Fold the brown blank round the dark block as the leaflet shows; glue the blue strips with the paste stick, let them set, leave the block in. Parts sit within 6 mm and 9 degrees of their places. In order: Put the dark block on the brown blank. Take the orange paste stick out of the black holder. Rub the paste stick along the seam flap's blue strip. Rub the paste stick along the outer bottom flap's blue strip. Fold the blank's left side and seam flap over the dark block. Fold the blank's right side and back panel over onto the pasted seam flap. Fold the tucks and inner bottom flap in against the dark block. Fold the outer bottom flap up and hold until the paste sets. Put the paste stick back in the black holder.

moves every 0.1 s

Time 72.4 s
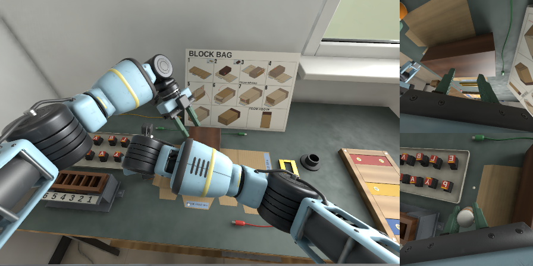C549 R454627327477588541594509533027e541591287 L492611352546582466559500581051e431561302 E500549

L519520486
L510518492
L504516496
L502511499
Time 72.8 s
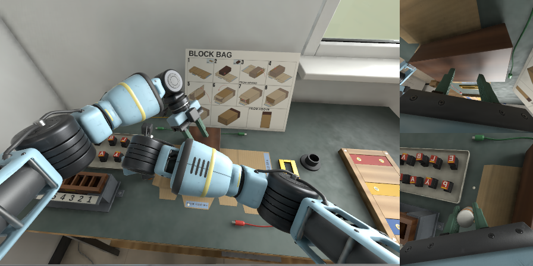C549 R454627327477588541594509533027e540591287 L497619348546582466559500581051e432566301 E500549

L501508500
L500506500
hold
L500506499
hold
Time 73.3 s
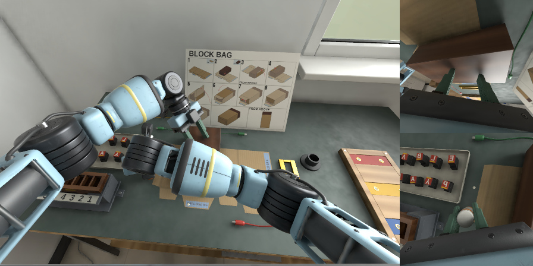C549 R454627327477588541594509533027e541591287 L498620348547582466559499581050e432566301 E500549

hold
R503502500
R505502500
R506502500
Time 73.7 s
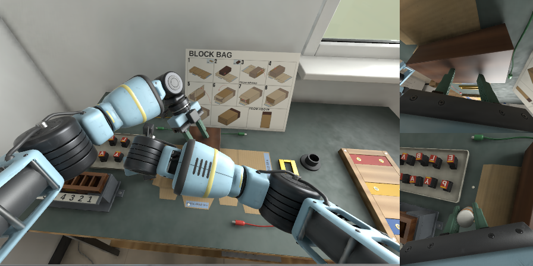C549 R455627327476588541594510533027e542591287 L498620348547582466559499581050e432566301 E500549

R506501501
R505499501
R505497501
R505495501
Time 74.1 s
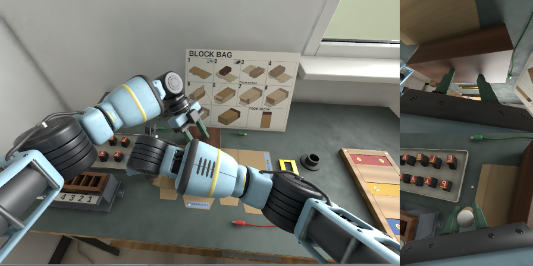C549 R456626327475588541594511533027e543592287 L498620348547581466559499581050e432566301 E500549

R505494501
R506494501
R507494501e504494505
R508495501
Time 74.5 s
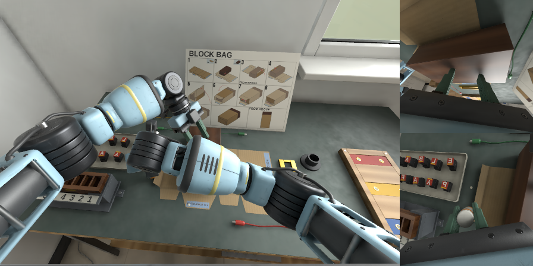C549 R457623327476588541594511533027e544591288 L498620348547581466559499581051e432566301 E500549

R509497501
R510499501
R510500501
hold
